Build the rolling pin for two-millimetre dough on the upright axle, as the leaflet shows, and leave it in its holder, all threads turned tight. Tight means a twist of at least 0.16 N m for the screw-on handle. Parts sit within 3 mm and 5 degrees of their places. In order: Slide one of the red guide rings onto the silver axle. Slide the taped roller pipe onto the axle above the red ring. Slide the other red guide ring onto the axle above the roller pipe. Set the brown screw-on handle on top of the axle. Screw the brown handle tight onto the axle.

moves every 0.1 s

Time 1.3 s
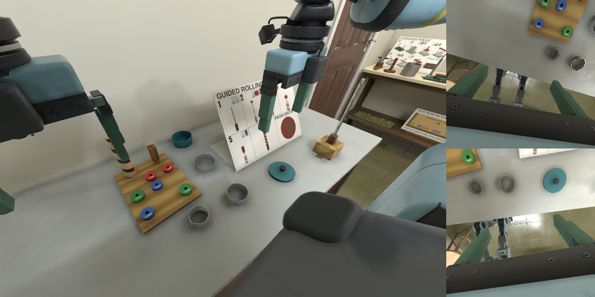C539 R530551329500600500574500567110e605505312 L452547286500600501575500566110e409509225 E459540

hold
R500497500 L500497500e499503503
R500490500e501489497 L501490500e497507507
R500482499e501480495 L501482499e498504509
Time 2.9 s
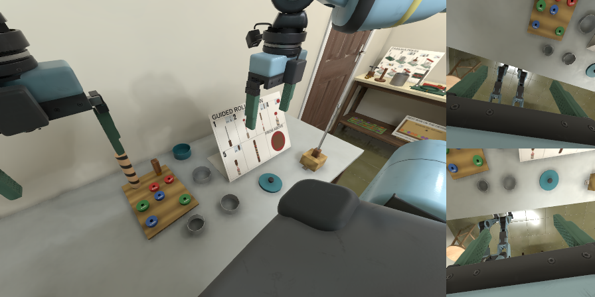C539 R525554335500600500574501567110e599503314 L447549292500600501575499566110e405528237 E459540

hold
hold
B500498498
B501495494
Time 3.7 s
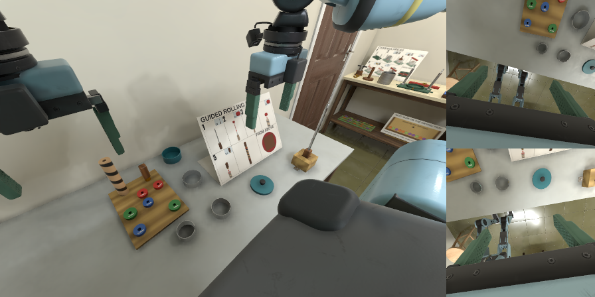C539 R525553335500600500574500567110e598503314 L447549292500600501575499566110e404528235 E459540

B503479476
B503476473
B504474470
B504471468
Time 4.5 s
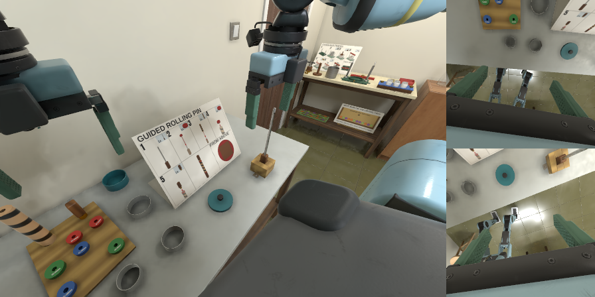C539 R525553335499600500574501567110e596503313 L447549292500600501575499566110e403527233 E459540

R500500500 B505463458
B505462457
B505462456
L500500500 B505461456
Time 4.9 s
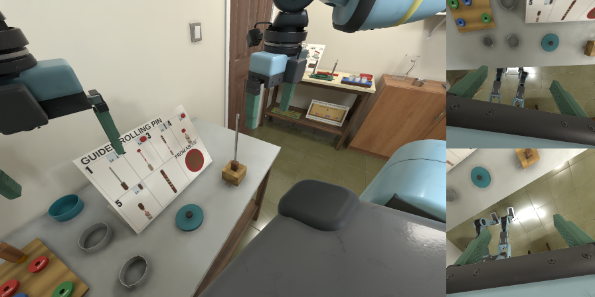C539 R525553335499600500574501567110e599503313 L447549292500600501575500566110e405527237 E459540

B504461456
B504461456
B505462457
B505463458
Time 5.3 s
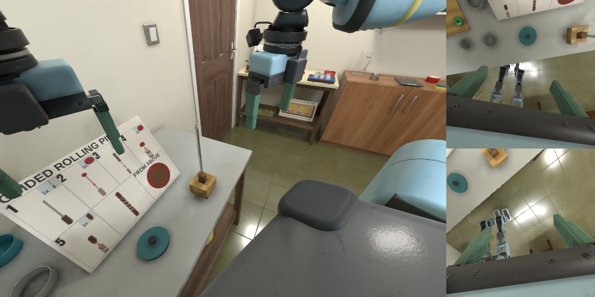C539 R525553335499600500574501567110e599503314 L447549292500600501575500566110e404528237 E459540

B504464459
B504465460
B504467462
B504469465
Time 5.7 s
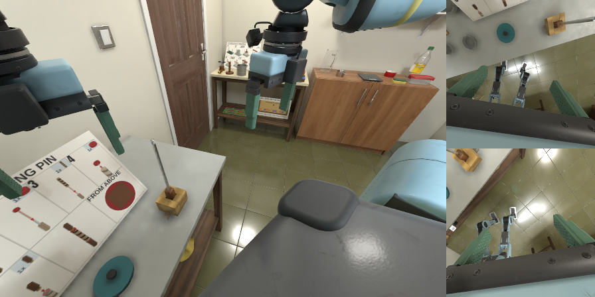C539 R525553335499600500574501567110e599503313 L447549292500600501575500566110e404527237 E459540

B504471467
B504473470
B504476473
B503479476
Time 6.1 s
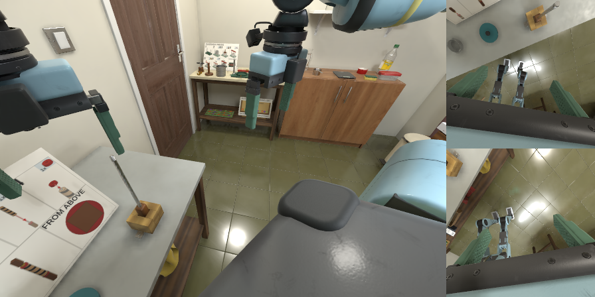C539 R525553335499600500574501567110e597503313 L447549292500600501575500566110e403527234 E459540

B502482479
B502484482
B502488486
B502491490
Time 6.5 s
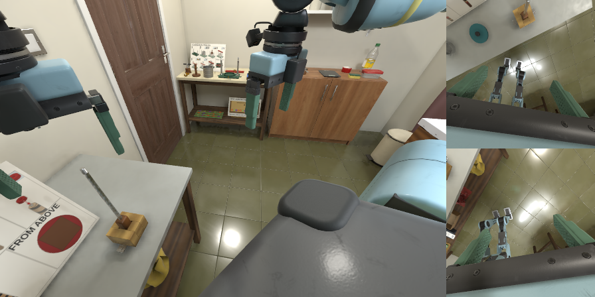C539 R525553335499600500574501567110e598503313 L447549292500600501575500566110e404527236 E459540

B501494494
hold
hold
hold
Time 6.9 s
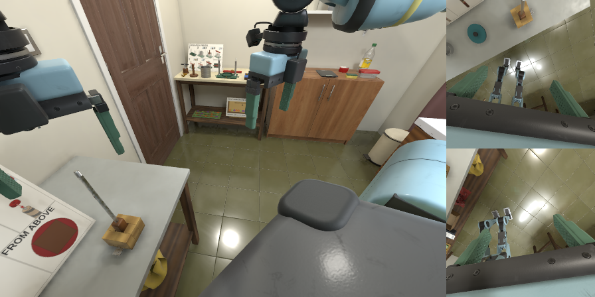C539 R525553335499600500574501567110e599503314 L447549292500600501575500566110e405528237 E459540

hold
hold
hold
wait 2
E506501
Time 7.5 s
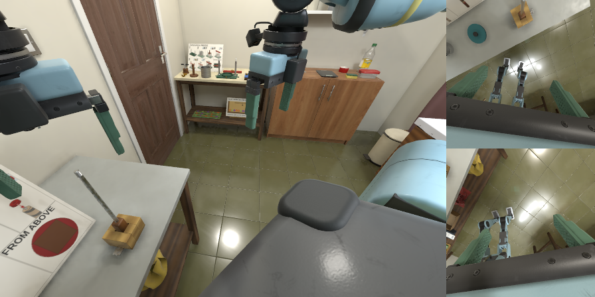C539 R525553335499600500574501567110e599503314 L447549292500600501575499566110e405528237 E459540

E525503
E555507
E589511
E618514
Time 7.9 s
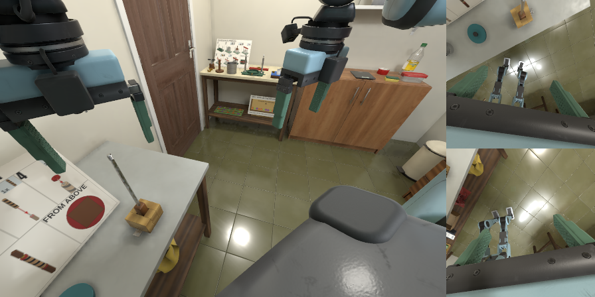C541 R544553329499600500586501551110e613502293 L460549302500600501586499551110e408527255 E470541

E637517
E645518
E641517
E625515
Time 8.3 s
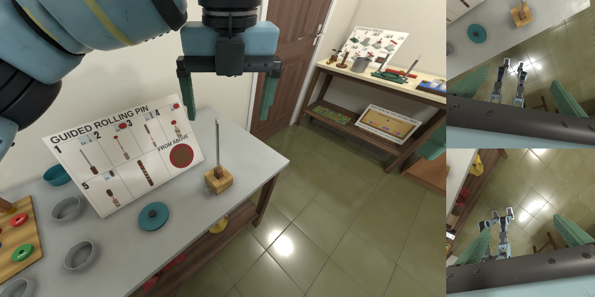C545 R588552293499600500600501501110e630501228 L501547312501600501600499500110e433526298 E500545

E598512
E562508
hold
hold
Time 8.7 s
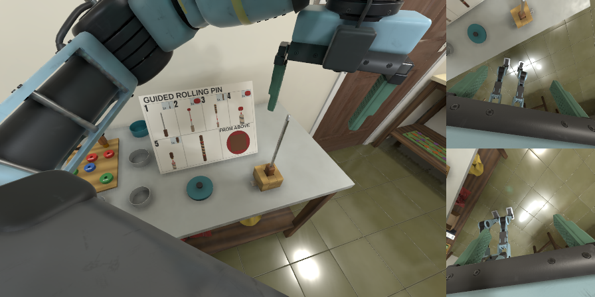C548 R606551252500600500592501460110e617500175 L535546305501600500591499459110e467525320 E524548

hold
hold
hold
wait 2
Le496493499
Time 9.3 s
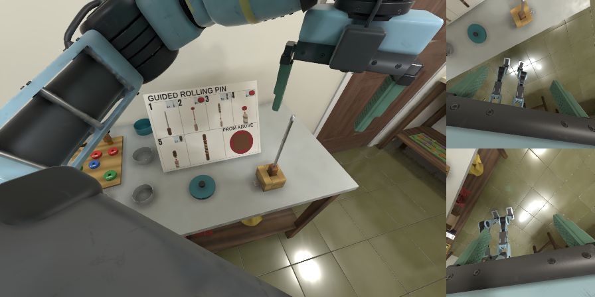C548 R606551250500600500591501459110e616500174 L536546304501600500591499458110e468525321 E525548

Le492483497
Le489477495
Le490477494
Le490476492
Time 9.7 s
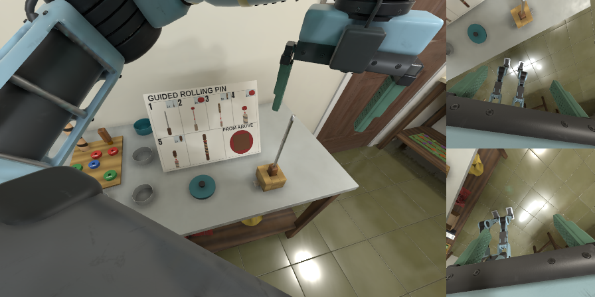C548 R606550250500600500591501459110e616500174 L536546304501600501591500458110e464516319 E525548

Le491476491
Le493481492
hold
hold
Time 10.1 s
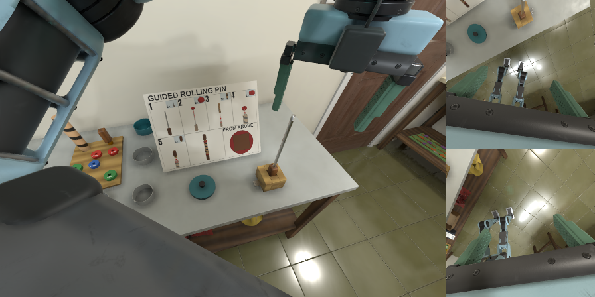C548 R606551251500600500591501459110e616500174 L536546304501600500591500458110e461508316 E525548

L500500501
hold
L500500500
L495502503501499500500
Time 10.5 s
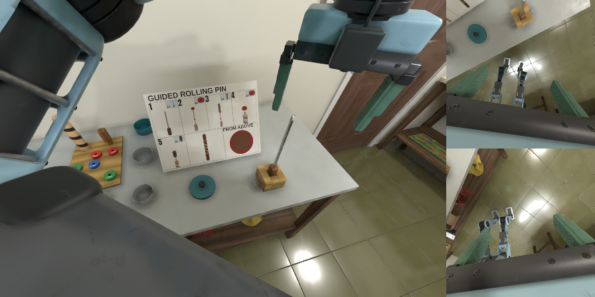C548 R606551250500600500591501459110e616500174 L536546305501600500591499458110e461509316 E525548

L486506510502496499500
L473512518503493499500
L460517525504490498500
L452519529506488498500e447507511
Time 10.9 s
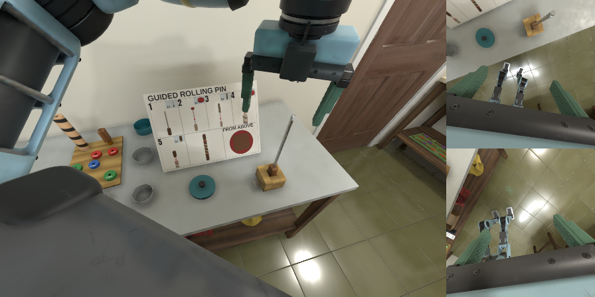C548 R606551251499600501591501459110e616500174 L522552313503600506595499470110e449511320 E525548

L448521531507487499500e444508507
L447521529507486499500e444510503
L445522528507485499500
L444521528508485499500
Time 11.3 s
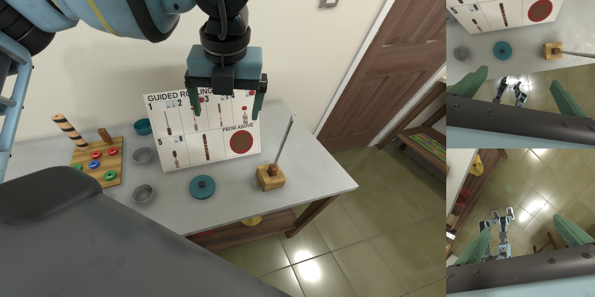C548 R606551250499600501591501459110e616500174 L498562326502598518600499491110e424516322 E525548

L443522527509484500500
L443522527509484501500e450517489
L443522527508484502500e453517486
L444521527508484502500e458520485
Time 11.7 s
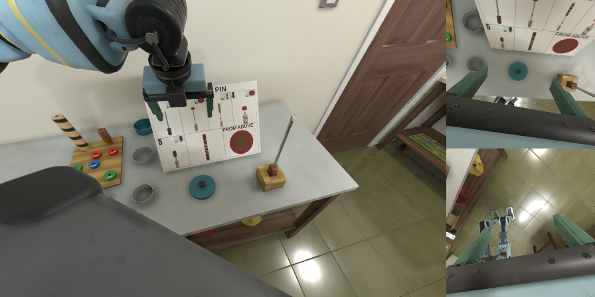C548 R606551251500600501591501459110e616500174 L473572338496595531599500516110e401524317 E525548

L443521527508484502500e460523483
L443522527508484503460e461523481
L443523526508485503460e465522479
L443523526508485503460
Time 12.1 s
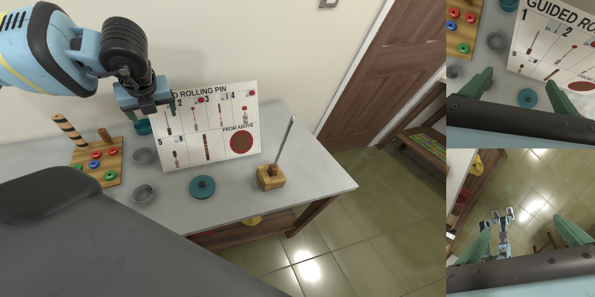C548 R606551250500600501591501459110e617500174 L448582350484591539592499538086e384534309 E525548

L443523525507486504460
L443524525506487504472
L443525524506487504500
L443526522506488504500
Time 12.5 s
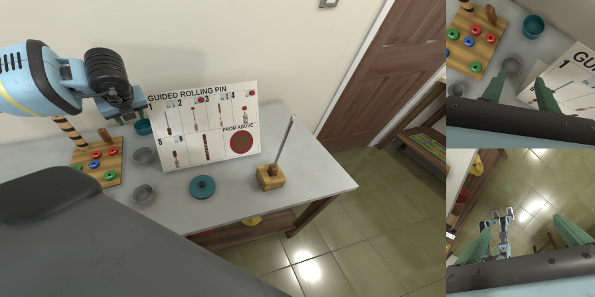C548 R606551251500600501591501459110e616500174 L426591359473586542584500554050e373544299 E525548

L443527520506489504500
L443528519505489504500
L444531517504489504500
L445534514504490504500
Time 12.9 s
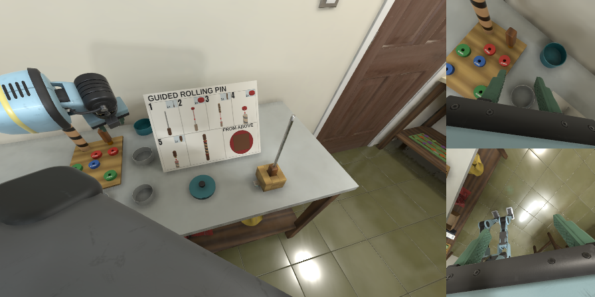C548 R606551251500600501591501459110e616500174 L397606368459581542572500570050e367550291 E525548

L448537512504491504500
L454540510503493503500
L464542507503495502500
L476538504502496502500
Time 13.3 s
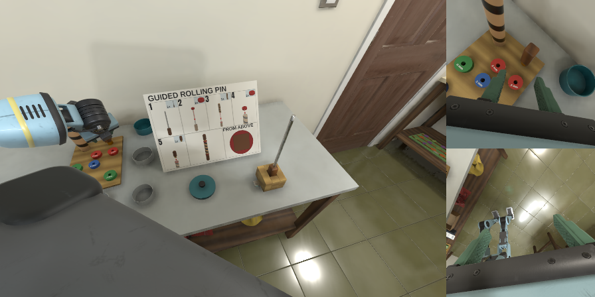C548 R606551251500600501591501459110e617500174 L379623371451577541564500577050e366552289 E525548

L488529502
L496518502
hold
hold
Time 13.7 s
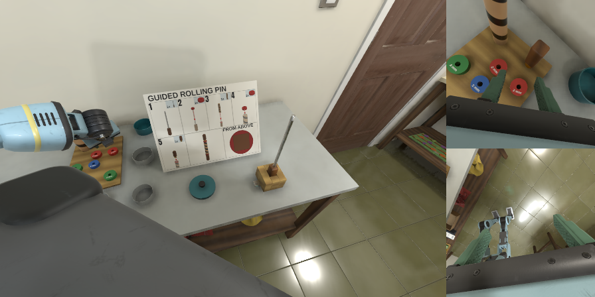C548 R606551250500600500591501459110e616500174 L377630372450577541563500577050e367553291 E525548

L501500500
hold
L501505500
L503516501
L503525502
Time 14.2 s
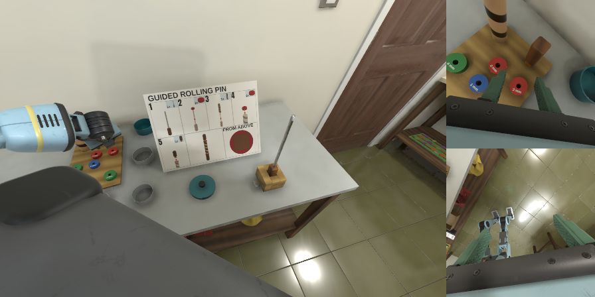C548 R606551251500600500591501459110e616500174 L377633372450577541564500577050e369553293 E525548

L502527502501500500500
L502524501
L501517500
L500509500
